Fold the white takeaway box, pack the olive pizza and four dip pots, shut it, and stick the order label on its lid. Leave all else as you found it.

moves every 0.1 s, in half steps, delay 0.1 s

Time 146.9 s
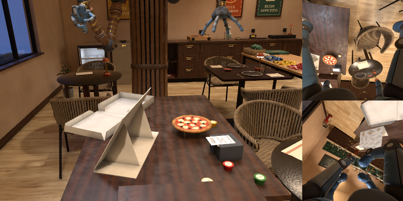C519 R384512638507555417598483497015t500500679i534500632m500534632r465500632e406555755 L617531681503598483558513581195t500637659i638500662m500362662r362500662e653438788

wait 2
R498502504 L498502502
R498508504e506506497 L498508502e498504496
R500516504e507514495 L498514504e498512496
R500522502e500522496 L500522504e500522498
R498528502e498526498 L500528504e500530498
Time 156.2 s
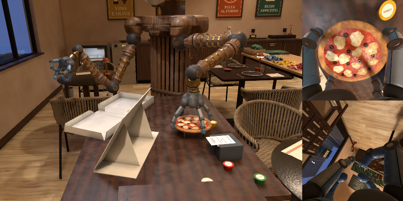C519 R328597656460555427581483443015t500500679i534500632m500534632r465500632e412640739 L548640551500600500593500536195t500619673i618501674m500385675r385501676e623537616

hold
Lm500515505
Li482500507r516500506
Lr515500505
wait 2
L500492502
L498476504
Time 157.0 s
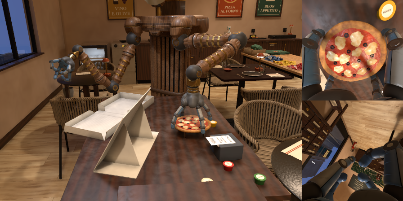C519 R328597656460555427581483443015t500500679i534500632m500534632r465500632e412640739 L548639551500600500593500536195t500616675i614500676m500386676r389501678e623537616

L495450508
L488432517e503458508
L474444535i486501505m501514505e498462504
L458466554e494474499
L448486565e491484495
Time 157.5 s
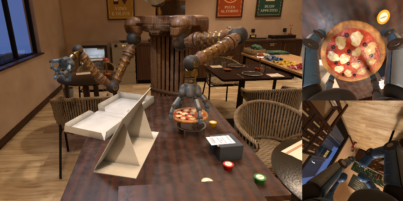C519 R328597656460555427581483443015t500500679i534500632m500534632r465500632e412640739 L542627558500600499593500536195t500615675i613501677m500388677r390501678e624529617

L444496570e485488490
L439498574e479490486
L439498576e478494483
L441500576e476498481
L441500576e472500479
